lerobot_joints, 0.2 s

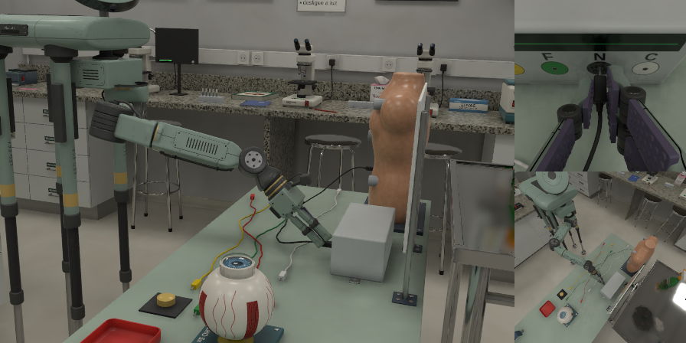R joints 70 99 -104 90 -106 31 34, 907 -242 812, 74 1 -67, 1 -100 -1, 12. Torso joints 597. Base. Camera 1152 -1489 1294, -31 92 -25, 95 32 3
{"j1.pos": 69.8, "j2.pos": 98.6, "j3.pos": -104.4, "j4.pos": 90.4, "j5.pos": -106.5, "j6.pos": 31.5, "j7.pos": 34.3, "grip.pos": 10, "t1.pos": 596.6, "forward.pos": 0.0, "left.pos": 0.0, "turn_left.pos": 0.0}

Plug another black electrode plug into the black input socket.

{"j1.pos": 69.1, "j2.pos": 98.4, "j3.pos": -104.4, "j4.pos": 89.4, "j5.pos": -106.2, "j6.pos": 31.3, "j7.pos": 33.8, "grip.pos": 0, "t1.pos": 596.5, "forward.pos": 0.0, "left.pos": 0.0, "turn_left.pos": 0.0}
